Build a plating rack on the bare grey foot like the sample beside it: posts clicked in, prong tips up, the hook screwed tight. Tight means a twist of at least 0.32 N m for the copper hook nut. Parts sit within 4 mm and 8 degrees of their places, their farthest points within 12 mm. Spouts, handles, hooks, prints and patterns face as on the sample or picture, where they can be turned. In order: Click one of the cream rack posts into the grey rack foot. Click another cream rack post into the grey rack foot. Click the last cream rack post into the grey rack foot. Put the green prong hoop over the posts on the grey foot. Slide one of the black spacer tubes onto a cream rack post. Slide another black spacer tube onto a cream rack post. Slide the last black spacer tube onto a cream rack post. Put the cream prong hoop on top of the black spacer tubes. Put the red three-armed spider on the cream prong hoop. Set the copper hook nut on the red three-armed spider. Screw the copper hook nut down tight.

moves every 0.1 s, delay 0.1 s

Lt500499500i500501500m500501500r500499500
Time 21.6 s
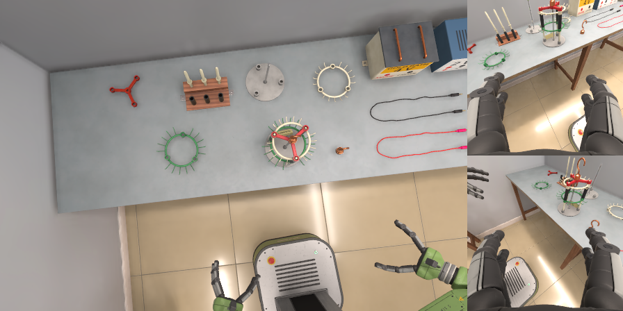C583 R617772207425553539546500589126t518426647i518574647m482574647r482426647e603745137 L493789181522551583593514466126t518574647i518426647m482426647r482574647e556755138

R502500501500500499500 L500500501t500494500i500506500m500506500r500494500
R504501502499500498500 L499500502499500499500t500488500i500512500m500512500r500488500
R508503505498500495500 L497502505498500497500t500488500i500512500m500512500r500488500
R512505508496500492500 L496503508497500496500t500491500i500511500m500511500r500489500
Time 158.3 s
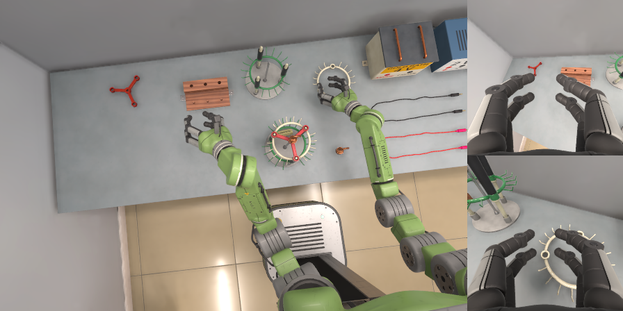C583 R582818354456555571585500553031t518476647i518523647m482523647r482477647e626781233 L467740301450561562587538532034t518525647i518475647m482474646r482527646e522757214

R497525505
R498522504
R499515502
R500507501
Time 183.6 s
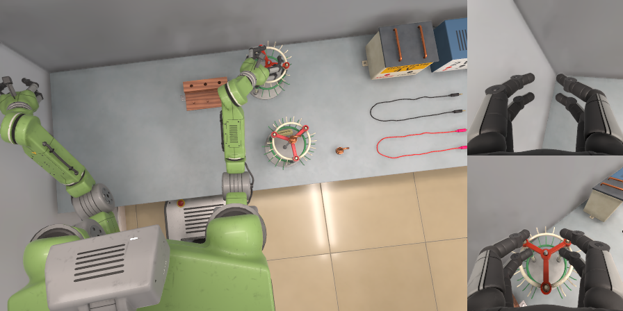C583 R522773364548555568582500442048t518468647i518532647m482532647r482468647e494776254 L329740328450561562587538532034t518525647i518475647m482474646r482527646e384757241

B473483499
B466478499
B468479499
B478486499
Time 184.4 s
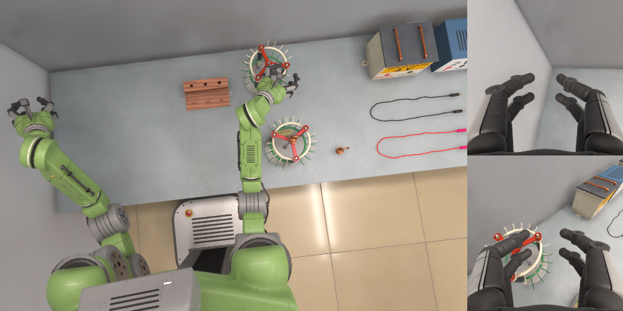C583 R534773350548555568581500442048t518468647i518532647m482532647r482468647e506776240 L341740314450561562587538532034t518525647i518475647m482474646r482527646e395757228

hold
hold
hold
hold
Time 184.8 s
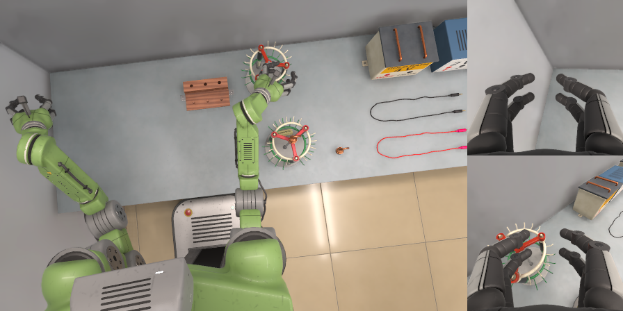C583 R534773350548555568581500442048t518468647i518532647m482532647r482468647e505776240 L340740314450561562587538532034t518525647i518475647m482474646r482527646e395757228

hold
hold
R503497497500499500500
R510493490500497500500
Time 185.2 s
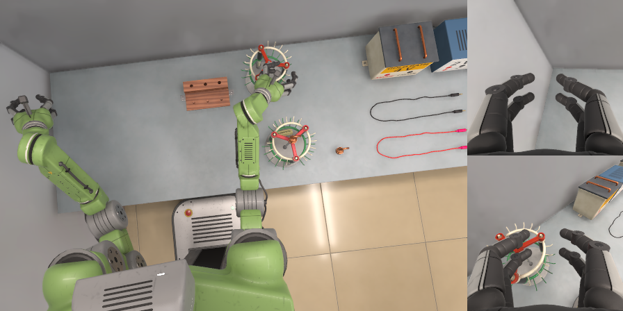C583 R534773351548555568582500442048t518468647i518532647m482532647r482468647e505776240 L340741315450561562587538532034t518525647i518475647m482474646r482527646e395757228

R520489482500494500500
R528486477500491500500
R536486472499488500500
R540488469499487500500
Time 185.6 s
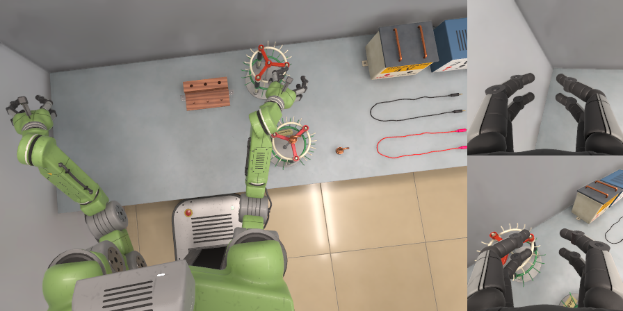C583 R543769343541555573587500451048t518468647i518532647m482532647r482468647e508777235 L340740314450561562587538532034t518525647i518475647m482474646r482527646e395757228

R542492466499486500500
R541497464499486500500
R540502462499486500500
R539507462499487500500
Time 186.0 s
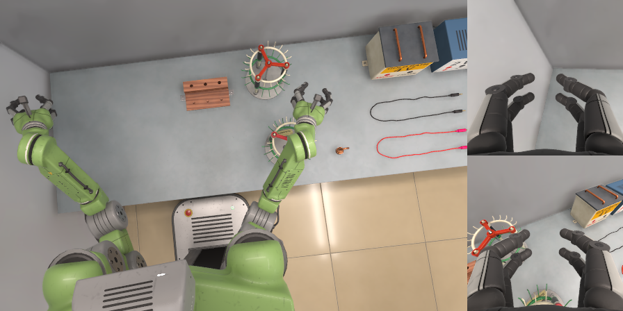C583 R560766329525556579595499470048t518468647i518532647m482532647r482468647e513777227 L340740315450561562587538532034t518525647i518475647m482474646r482527646e395757228

R538512462500487500500
R536518463499487500500
R535523464499487500500
R533525465499487500500
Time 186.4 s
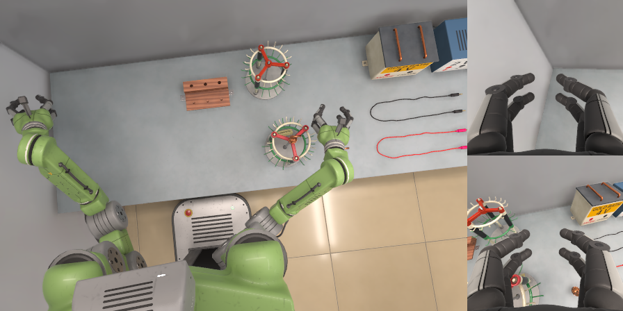C583 R575773313510557581599499489048t518468647i518532647m482532647r482468647e517777222 L340740314450561562587538532034t518525647i518475647m482474646r482527646e395757228

R531528466499488500500
R530532467499488500500
R528534469499488500500
R526537470499488500500e524503499 Le500499500
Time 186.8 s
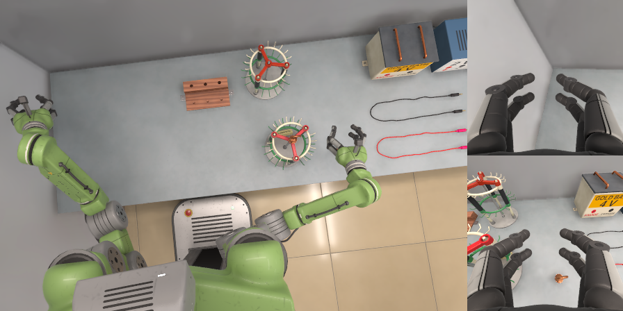C583 R588785299494558581600499508048t518468647i518532647m482532647r482468647e524777221 L340740315450561562587538532034t518525647i518475647m482474646r482527646e395757228

R524539472499489500500
R522541474499489500500
R519544478499487500500
R516545481498487499500
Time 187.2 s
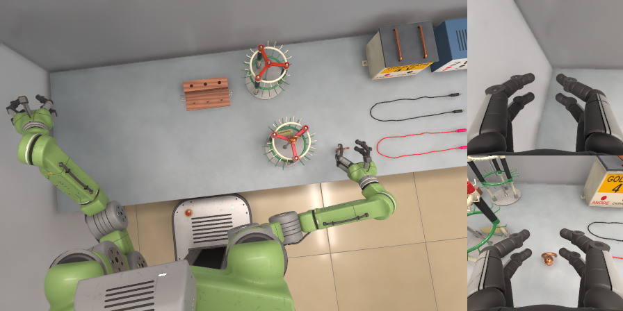C583 R598803288480558579597500525048t518468647i518532647m482532647r482468647e535778220 L340740315450561562587538532034t518525647i518475647m482474646r482527646e395757228

R512542487498488499500
R509536492499490499500
R505526496499492500500
R502515498499495500500
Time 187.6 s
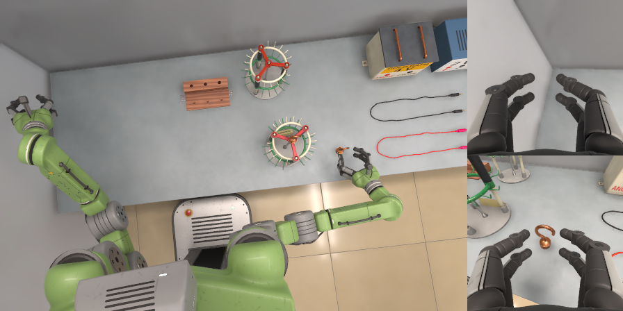C583 R602820283467559574591500541048t518468647i518532647m482532647r482468647e547776221 L341740315450561562587538532034t518525647i518475647m482474646r482527646e395757228

R500506499499498499500
hold
hold
hold
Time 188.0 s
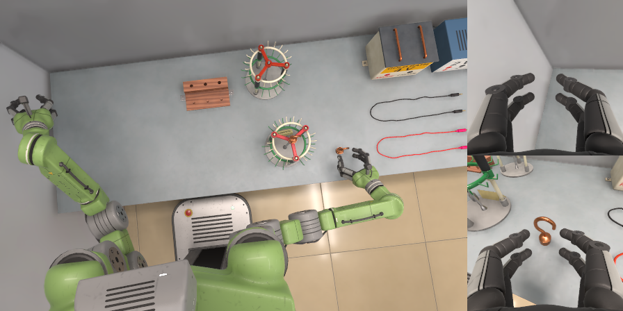C583 R603823283465560572590500544048t518468647i518532647m482532647r482468647e550775222 L341740315450561562587538532034t518525647i518475647m482474646r482527646e395757228

R497502504
R494507510
R491511516
R490512519
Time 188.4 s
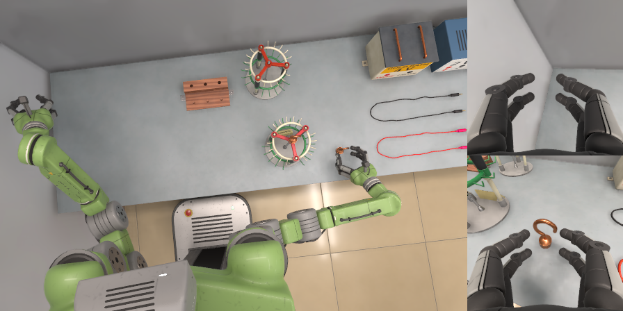C583 R601825286465560572590500544048t518468647i518532647m482532647r482468647e549776223 L341740315450561562587538532034t518525647i518475647m482474646r482527646e395757228

R490511516500500500500
R492508511
R496503505
hold
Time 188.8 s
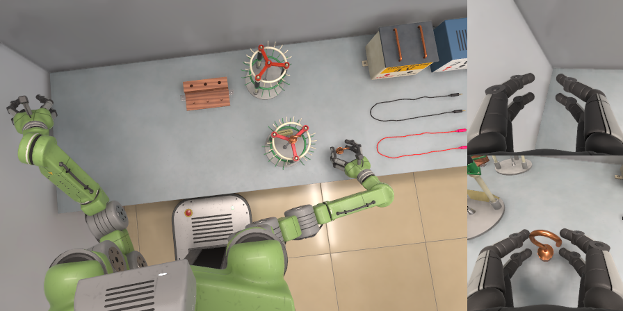C583 R598830293464560572590500544048t518468647i518532647m482532647r482468647e548777225 L341740315450561562587538532034t518525647i518475647m482474646r482527646e395757228

hold
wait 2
Rm500489501r500511501
Rm500481495r500519495
Rm500481495r500519495
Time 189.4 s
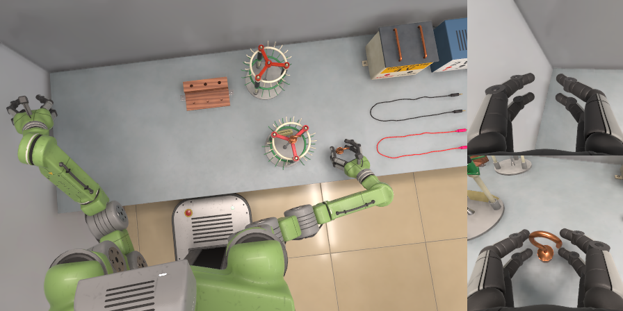C583 R598830293465560572590500544048t518468647i518532647m482528647r482472647e548777225 L341740315450561562587538532034t518525647i518475647m482474646r482527646e395757228

Rm500482494r500518494
Rm500482493r500518493
hold
R499499499
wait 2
R500493499
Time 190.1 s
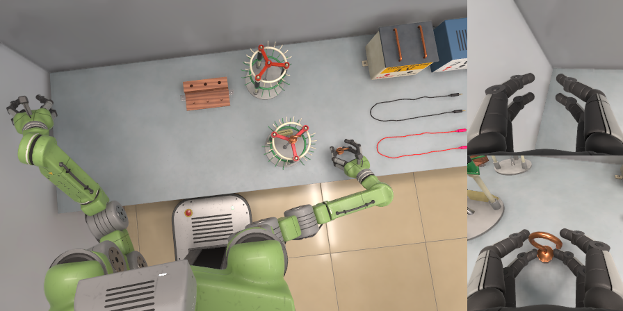C583 R598830293465560572590500544048t518468647i518532647m482519645r482481645e548777225 L341740315450561562587538532034t518525647i518475647m482474646r482527646e395757228

R499485500500501500500
R498473502500503500500
R496463506500505500500
R493455513500508500500
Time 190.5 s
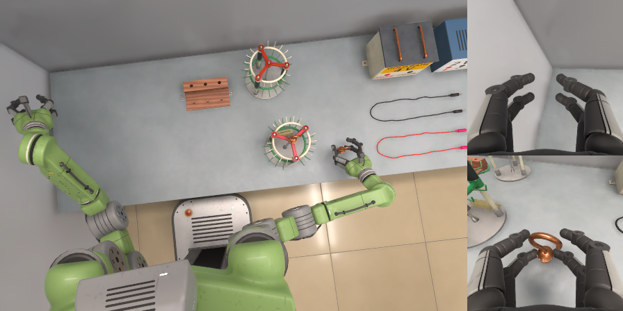C583 R597822294467560573591500542048t518468647i518532647m482519645r482481645e546777225 L341740315450561562587538532034t518525647i518475647m482474646r482527646e395757228

R489453519500511500500
R485454523501512500500
R482456526501511500500
R479457528501511501500
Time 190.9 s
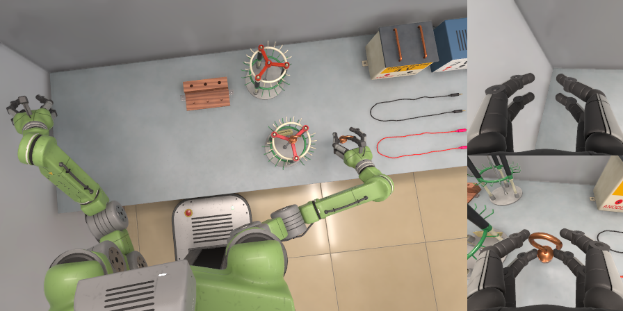C583 R593803302479560577596500527048t518468647i518532647m482519645r482481645e537777225 L340740315450561562587538532034t518525647i518475647m482474646r482527646e395757228

R477459528501511501500
R475463529501511500500
R473465530501511500500
R470468531500511500500
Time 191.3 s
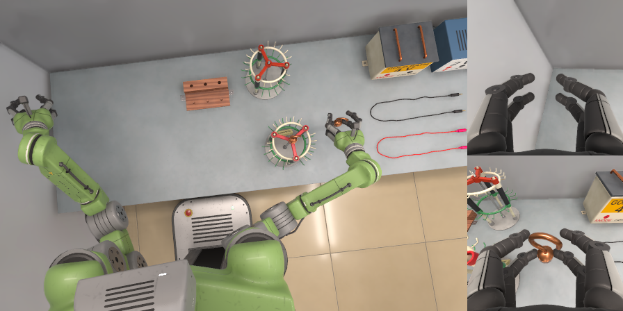C583 R583787315492560579599500510048t518468647i518532647m482519645r482481645e529776226 L340740315450561562587538532034t518525647i518475647m482474646r482527646e395757228

R468470532500511500500
R466472533501512500500
R464475532501512500500
R462479532501512500500
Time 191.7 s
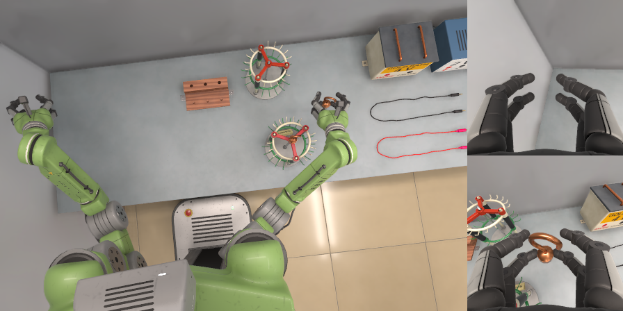C583 R570775330506560580600500493048t518468647i518532647m482519645r482481645e522775229 L340740315450561562587538532034t518525647i518475647m482474646r482527646e395757228

R461482533500512500500
R460486533500513500500
R459489534501514500500
R458494533501514500500
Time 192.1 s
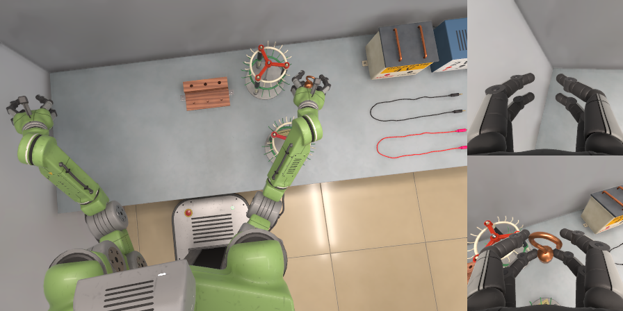C583 R554768344520560577597500474048t518468647i518532647m482519645r482481645e517773235 L340740315450561562587538532034t518525647i518475647m482474646r482527646e395757228

R458498533500515500500
R458503532500515500500
R458507531500515500500
R463510527501514500500
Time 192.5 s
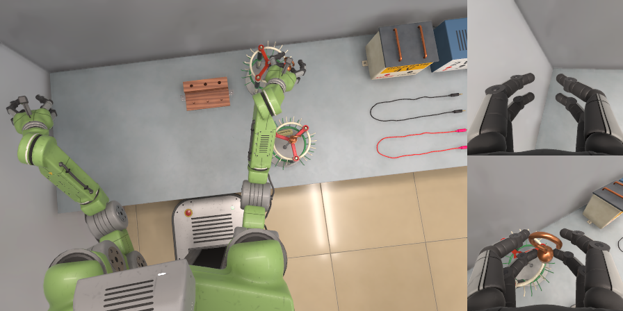C583 R536769359537560571589500454048t518468647i518532647m482519645r482481645e510770246 L340740315450561562587538532034t518525647i518475647m482474646r482527646e395757228

R471511521501512500500
R481510513500509500500
R489506507500505500500
R495503502
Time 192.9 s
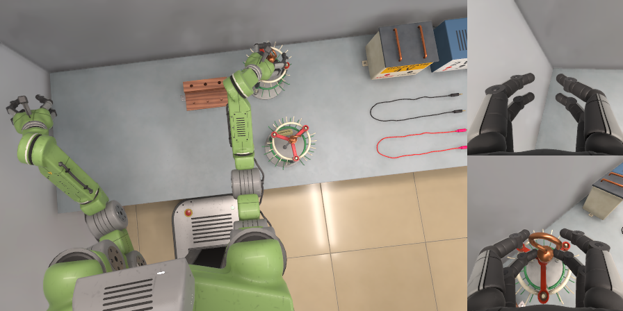C583 R525773367548560564580499440048t518468647i518532647m482519645r482481645e502766256 L340740315450561562587538532034t518525647i518475647m482474646r482527646e395757227

hold
hold
hold
hold
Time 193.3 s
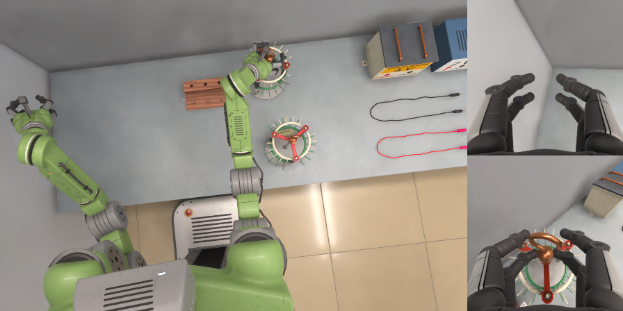C583 R525774368548560564580500440048t518468647i518532647m482519645r482481645e502766257 L340740315450561562587538532034t518525647i518475647m482474646r482527646e395757227

hold
R502499499
R502500498500501500500
hold
hold
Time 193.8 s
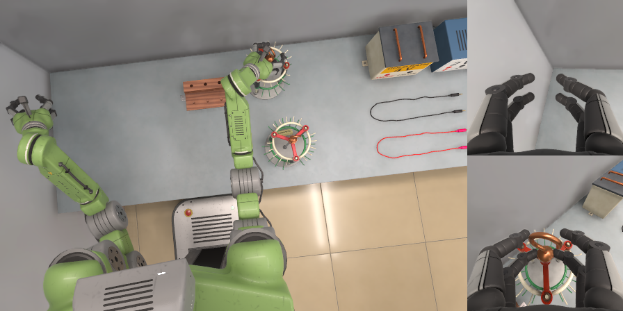C583 R525774367549560563579500439048t518468647i518532647m482519645r482481645e502766257 L340740315450561562587538532034t518525647i518475647m482474646r482527646e395757227

hold
R500503499500500501500
R500508499500500502500
R500510499
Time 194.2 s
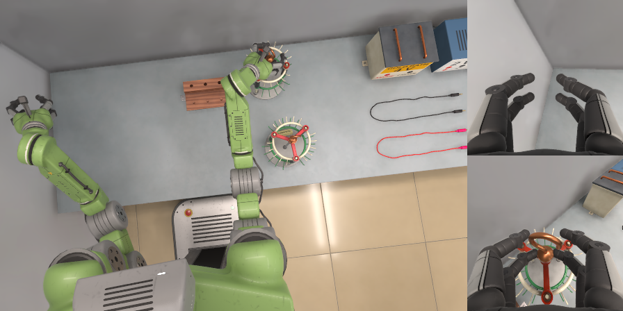C583 R525775367548561563579500439048t518468647i518532647m482519645r482481645e502766257 L340740315450561562587538532034t518525647i518475647m482474646r482527646e395757227

R500509499
R500508499
R500507499
hold
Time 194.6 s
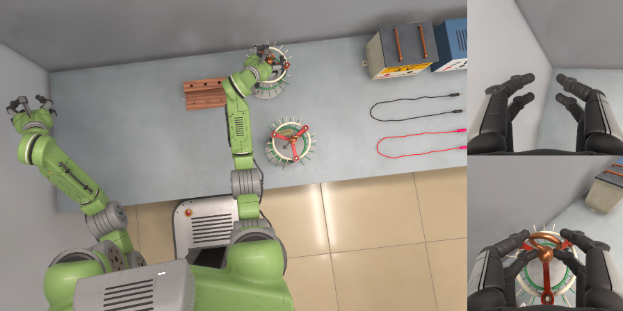C583 R525780368548561563579501439048t518468647i518532647m482519645r482481645e502768256 L340740315450561562587538532034t518525647i518475647m482474646r482527646e395757227

hold
hold
Rm500512500r500488500
Rm500511499r500489499
hold
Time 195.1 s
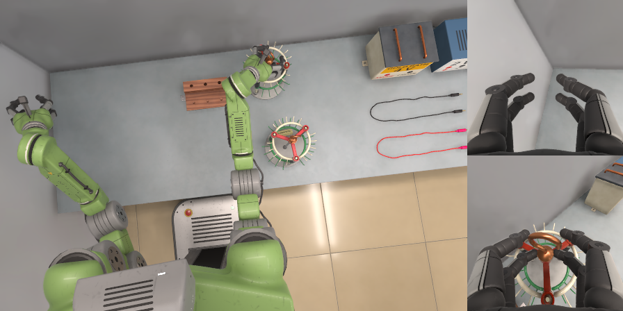C583 R525780368548561563579501439048t518468647i518532647m482522644r482478644e502768255 L340740315450561562587538532034t518525647i518475647m482474646r482527646e395757227

R501500499m500511500r500489500
Rm500504502r500496502
Rm500501502r500499502
Rm500498502r500502502
